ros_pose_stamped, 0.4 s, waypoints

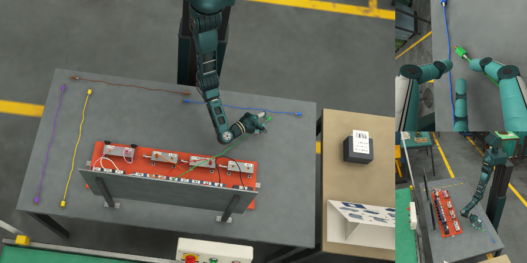R 236 324 40, -52 59 -62, 40 -46 -79, 30, tips 0 -24 152, 20 12 153, -20 12 153. Base. Camera 1131 0 1927, -39 1 -92, -11 99 6
pose: {position: {x: 0.2356, y: 0.3238, z: 0.0404}, orientation: {x: -0.842, y: -0.316, z: 0.154, w: 0.411}}
gripper: {position: 0.0304}
thumb: {thumb_x: 0.0000, thumb_y: -0.0237, thumb_z: 0.1524}
index: {index_x: 0.0204, index_y: 0.0118, index_z: 0.1529}
middle: {middle_x: -0.0202, middle_y: 0.0116, middle_z: 0.1530}
base: {forward: 0.0000, left: 0.0000, turn_left: 0.000}

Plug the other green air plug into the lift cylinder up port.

pose: {position: {x: 0.2183, y: 0.3589, z: 0.0298}, orientation: {x: -0.829, y: -0.347, z: 0.167, w: 0.405}}
gripper: {position: 0.0318}
thumb: {thumb_x: 0.0000, thumb_y: -0.0247, thumb_z: 0.1528}
index: {index_x: 0.0205, index_y: 0.0117, index_z: 0.1529}
middle: {middle_x: -0.0203, middle_y: 0.0116, middle_z: 0.1530}
base: {forward: 0.0007, left: 0.0000, turn_left: 0.000}
